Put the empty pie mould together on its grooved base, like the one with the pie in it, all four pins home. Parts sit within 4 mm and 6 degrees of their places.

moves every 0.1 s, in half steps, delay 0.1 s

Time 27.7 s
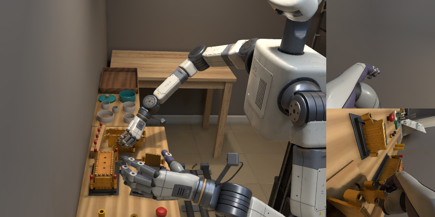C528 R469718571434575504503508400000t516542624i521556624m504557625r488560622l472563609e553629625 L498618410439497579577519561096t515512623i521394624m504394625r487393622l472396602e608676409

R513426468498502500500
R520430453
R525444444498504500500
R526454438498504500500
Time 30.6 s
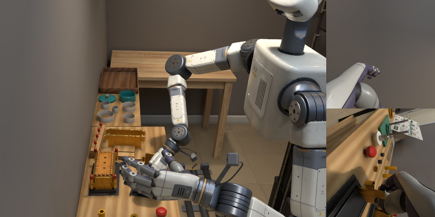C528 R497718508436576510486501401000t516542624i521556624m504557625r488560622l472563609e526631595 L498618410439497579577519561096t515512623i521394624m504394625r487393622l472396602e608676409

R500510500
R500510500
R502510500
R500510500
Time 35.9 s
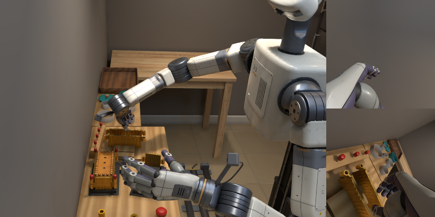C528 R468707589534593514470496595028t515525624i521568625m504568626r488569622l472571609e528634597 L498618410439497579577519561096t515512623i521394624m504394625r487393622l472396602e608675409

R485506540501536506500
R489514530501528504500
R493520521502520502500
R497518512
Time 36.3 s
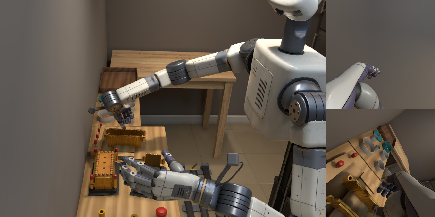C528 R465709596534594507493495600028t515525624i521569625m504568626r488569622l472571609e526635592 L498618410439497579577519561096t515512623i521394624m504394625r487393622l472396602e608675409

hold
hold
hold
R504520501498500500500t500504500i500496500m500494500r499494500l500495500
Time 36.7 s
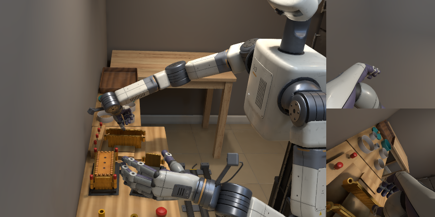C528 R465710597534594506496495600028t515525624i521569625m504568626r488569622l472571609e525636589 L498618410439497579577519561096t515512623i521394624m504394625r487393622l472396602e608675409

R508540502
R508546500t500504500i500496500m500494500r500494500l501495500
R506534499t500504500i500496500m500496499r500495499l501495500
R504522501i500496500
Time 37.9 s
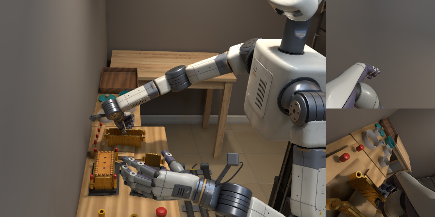C528 R467719598534594505496496600004t516539622i521558624m504558625r487560622l473563609e526640586 L498618410439497579577519561096t515512623i521394624m504394625r487393622l472396602e608675409

Ri500488495
Rt502513497i500488495
Rt502516495
Rt502519493m500499500
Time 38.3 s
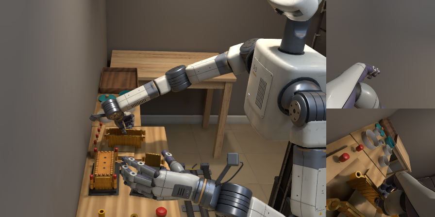C528 R467719598534594505496496600000t517542624i522556624m504558626r487557622l473563609e526640586 L498618410439497579577519561096t515512623i521394624m504394625r487393622l472396602e608675409

Rt502523490r500498499
Rt502525487m500497499r501496498
Ri498487494m501496498r501495497
hold
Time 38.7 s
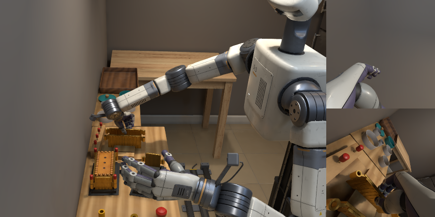C528 R467719598534594505496496600000t517544623i523558624m504558626r487558622l473563609e526640586 L498618410439497579577519561096t515512623i521394624m504394625r487393622l472396602e608675409

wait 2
R500480500
R500458498
R504432491500496500500
R511420480500490500500e510464557
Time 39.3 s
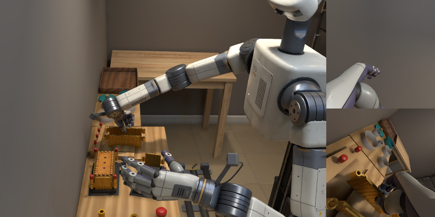C528 R467716597534594505496496600000t517545623i523558624m505558626r488558621l473563609e526639589 L498618410439497579577519561096t515512623i521394624m504394625r487393622l472396602e608675409

R522410464498480500500
R532412450498472498500
R538438437498466498500
R542468429498462498500
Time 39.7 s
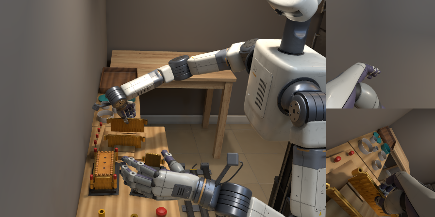C528 R470699591533594509484496599000t517545623i523559624m505558626r488557621l473563609e529632600 L498618410439497579577519560096t515512623i521394624m504394625r487393622l472396602e608676409

R543490425498460498500
R543494425498460500500
R545498426498460500500e505500505
R544498428498460498500
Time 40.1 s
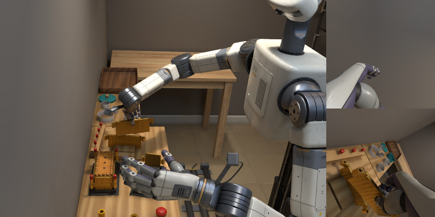C528 R479695577530594517458497591000t517545623i523559624m505558626r488557621l473563609e532632604 L498618410439497579577519560096t515512623i521394624m504394625r487393622l472396602e608676409

R543498427498460498500
R543500425498460498500
R545500426498460500500
R545500426498460498500
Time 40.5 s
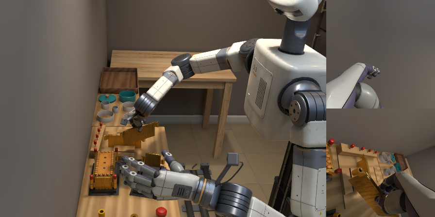C528 R487695563525594524435498576000t517545623i523559624m505558626r488557621l473563609e532633604 L498618410439497579577519560096t515512623i521394624m504394625r487393622l472396602e608675409

R544502428498462498500e490506481
R544502428498462498500e487506477
R544502428498460500500e487506475
R545502426498460498500
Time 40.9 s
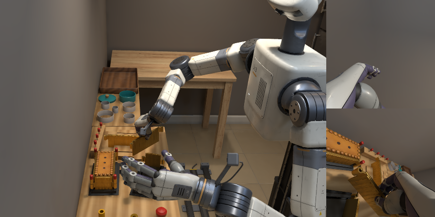C528 R496695549519594529417499556000t517545623i523559624m505558626r488557621l473563609e530635600 L498618410439497579577519561096t515512623i521394624m504394625r487393622l472396602e608675409

R544504428498460498500
R544506430498460498500
R538506437500464500500
R534508446500470498500
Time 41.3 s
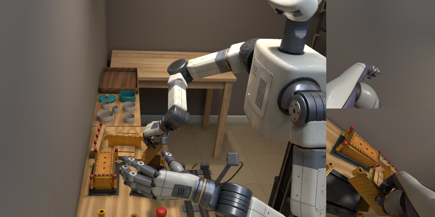C528 R504696535511594532405501531000t517545623i523559624m505558626r488557621l473563609e528637594 L498618410439497579577519560096t515512623i521394624m504394625r487393622l472396602e608675409

R525514458500478498500e491508474
R519516469498484500500e494504480
R509512486498492500500
R503504495
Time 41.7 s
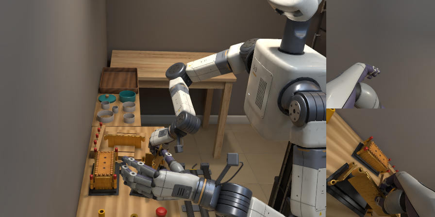C528 R509699526506594534401501515000t517545623i523559624m505558626r488557621l473563609e527639589 L498618410439497579577519561096t515512623i521394624m504394625r487393622l472396602e608675409

hold
R500498500500500500500
hold
R502506502499494504500
R507522506497484512500
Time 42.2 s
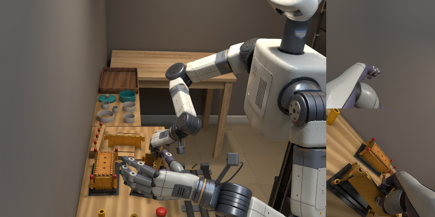C528 R510699526506594533401501513000t517545623i523559624m505558626r488557621l473563609e527639588 L498618410439497579577519561096t515512623i521394624m504394625r487393622l472396602e608675409

R510542508497480514500
R509560506
R502566502
R496560499e506520489
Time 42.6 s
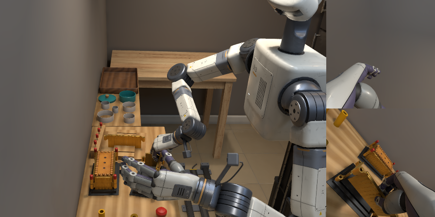C528 R511706527496595532400495504000t517545623i523559624m505558626r488556621l473563609e529641591 L498618410439497579577519560096t515512623i521394624m504394625r487393622l472396602e608675409

R494540499
hold
R500504500
hold
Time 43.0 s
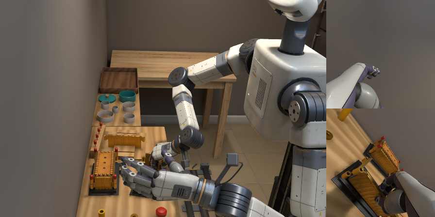C528 R510715527496595532400495504000t517545623i523559624m505558626r488556621l473563609e530644589 L498618410439497579577519561096t515512623i521394624m504394625r487393622l472396602e608676409

hold
hold
R498500498502498500500
R497504497504498501500
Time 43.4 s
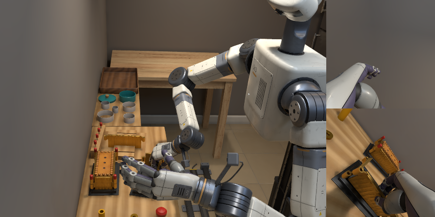C528 R510715527496595532400495504000t517545623i523559624m505558626r488556621l473563609e530644589 L498618410439497579577519561096t515512623i521394624m504394625r487393622l472396602e608676409

R498506498504498501500
R500508498
R500510500
R500510500
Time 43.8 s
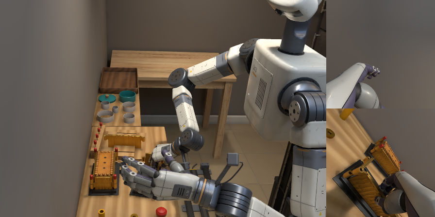C528 R510717526496594534400495502000t517545623i523559624m505558626r488556621l473563609e530645588 L498618410439497579577519561096t515512623i521394624m504394625r487393622l472396602e608676409

R500510500
R500510500
R500510500
R500508500
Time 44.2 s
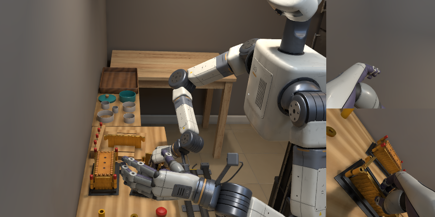C528 R510719527496594534400495502000t517545623i523559624m505558626r488556621l473563609e531646588 L498618410439497579577519561096t515512623i521394624m504394625r487393622l472396602e608676409

R500506500
hold
hold
R500500500
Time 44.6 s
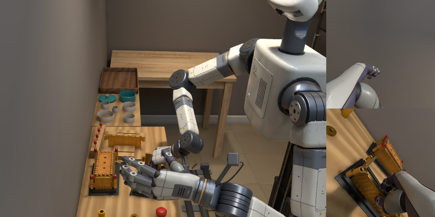C528 R510720527495594534400494502000t517545623i523559624m505558626r488556621l473563609e531646588 L498618410439497579577519561096t515512623i521394624m504394625r487393622l472396602e608675409

hold
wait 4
R500502500t502514494i499491497m500499500r500500501
Rt500502499i500498500m500499500r500500501
Rt500498500i500502500m500502500r500502500l500502500
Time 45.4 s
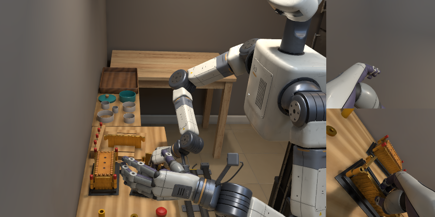C528 R510720527495594534400494502000t518545623i523559624m505558626r488557621l473563609e531646588 L498618410439497579577519561096t515512623i521394624m504394625r487393622l472396602e608676409

Rt500496500i500504500m500504500r500504499l500504500
R500500500t499489501i500508500m500508500r500508499l500508500
R500498500t498483501i499512500m500509500r500510500l500507500
R502494500i499507500l500504500
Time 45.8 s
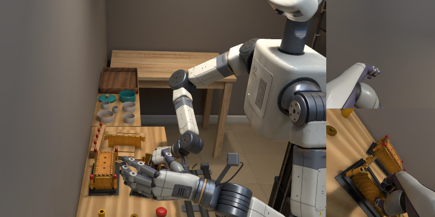C528 R510720527496594534400494502008t517540623i523563625m505562626r488561621l473567609e531646588 L498618410439497579577519561096t515512623i521394624m504394625r487393622l472396602e608676409

R502488500i499501500
R502472500m499500499
R498456502500498500500
R492444508502492498500
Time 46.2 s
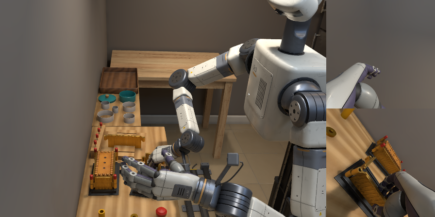C528 R510717527496594534400495502028t516526624i522569625m505569626r488568621l473571609e531645588 L498618410439497579577519561096t515512623i521394624m504394625r487393622l472396602e608676409

R486442519502482498500
R478458534504472499500e494444554
R472476545505464497500
R468490550507460497500
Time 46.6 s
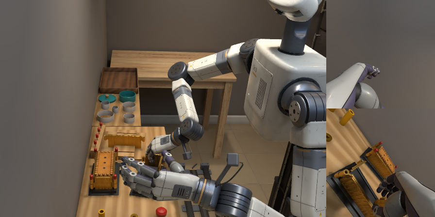C528 R507707530492593535400495491027t516526624i522568625m504568625r488568621l473571609e529638595 L498618410439496579577519561096t515512623i521394624m504394625r487393622l472396602e608676409

R468496550507458497500
R468498550506458499500
R468496550504460499500
R468496550504460499500e532448560
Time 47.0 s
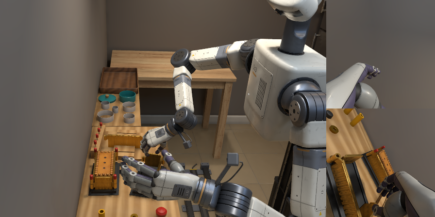C528 R501706540484592536407498464027t516526624i522568625m504568625r488568621l473571609e533628608 L498618410439497579577519560096t515512623i521394624m504394625r487393622l472396602e608676409

R468498552504458499500e533448554
R468498552506458501500e534452548
R468498552506460501500
R468500550506460501500
